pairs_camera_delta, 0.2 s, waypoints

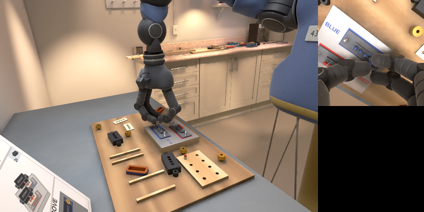R -2 47 621, 6 93 35, -84 -14 52, 0, tips 0 -12 158, 15 10 160, -15 9 159. Camera 319, -6 -93 -36

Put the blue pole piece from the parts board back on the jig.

position x=+1 y=+2 z=+1 rotation rx=+0.1 ry=-0.1 rz=+0.3 thumb thumb_x=+0 thumb_y=+2 thumb_z=-1 index index_x=+0 index_y=-1 index_z=+0 middle middle_x=+0 middle_y=+0 middle_z=+0
